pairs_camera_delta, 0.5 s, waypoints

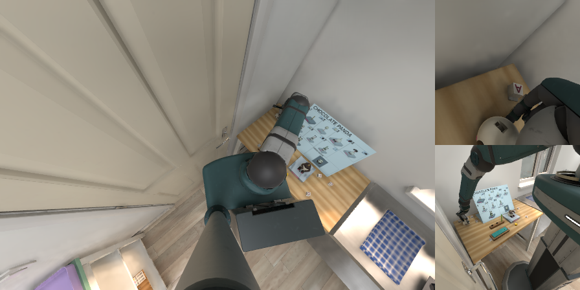R 494 -235 1164, -8 53 84, 50 -71 50, 30, tips 15 14 124, 15 75 125, 6 44 67. Base. Camera 1027, 0 -36 -93

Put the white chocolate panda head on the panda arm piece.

position x=-3 y=+0 z=+0 rotation rx=-4.7 ry=+2.6 rz=-34.6 grip=-15 thumb thumb_x=+0 thumb_y=+5 thumb_z=-1 index index_x=+0 index_y=-6 index_z=-1 middle middle_x=+0 middle_y=+0 middle_z=+0 | base forward=+0 left=+0 turn_left=+0.0
